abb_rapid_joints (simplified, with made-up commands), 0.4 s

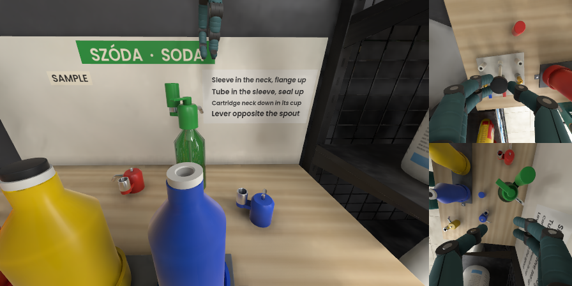R joints 125 22 -96 39 123 -95 32, 570 3 365, -1 1 -100, 99 17 0, 44, tips 0 -31 146, 12 30 147, -12 29 146. L joints 116 98 -123 85 -68 72 -100, 416 556 204, -1 0 -100, -17 -98 0, 23, tips 0 20 145, 12 -20 146, -12 -20 146. Torso joints 472. Base. Camera 201 -1 301, 93 -1 -37, -1 -100 0
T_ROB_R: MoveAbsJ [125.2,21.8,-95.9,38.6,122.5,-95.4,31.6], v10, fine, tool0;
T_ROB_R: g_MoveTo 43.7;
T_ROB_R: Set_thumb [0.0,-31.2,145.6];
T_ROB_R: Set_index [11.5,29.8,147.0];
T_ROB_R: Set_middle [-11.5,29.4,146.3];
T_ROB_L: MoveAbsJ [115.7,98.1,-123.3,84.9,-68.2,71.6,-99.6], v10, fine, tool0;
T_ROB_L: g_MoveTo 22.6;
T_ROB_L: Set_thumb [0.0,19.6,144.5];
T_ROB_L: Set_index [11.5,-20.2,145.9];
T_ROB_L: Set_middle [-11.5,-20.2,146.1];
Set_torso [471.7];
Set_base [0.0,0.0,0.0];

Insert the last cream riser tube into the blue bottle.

T_ROB_R: MoveAbsJ [125.1,21.8,-95.9,38.6,122.5,-95.4,31.6], v10, fine, tool0;
T_ROB_R: g_MoveTo 43.3;
T_ROB_R: Set_index [11.5,29.7,147.0];
T_ROB_R: Set_middle [-11.5,28.7,146.3];
T_ROB_L: MoveAbsJ [120.1,99.8,-119.6,83.8,-69.3,80.2,-99.5], v150, fine, tool0;
T_ROB_L: g_MoveTo 8.0;
T_ROB_L: Set_thumb [0.0,11.8,142.2];
T_ROB_L: Set_index [11.5,-13.7,144.2];
T_ROB_L: Set_middle [-11.5,-13.7,144.4];
